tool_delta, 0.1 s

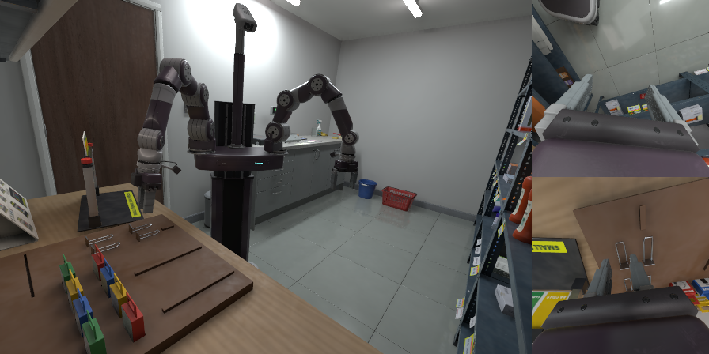R -375 340 730, -11 99 -10, 73 1 -68, 34. L 381 323 1060, 0 100 0, 95 0 30, 94. Base. Camera 438, 2 28 96, 100 -7 0

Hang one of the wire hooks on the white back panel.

R500502517499499500500 L500500500 B500500500
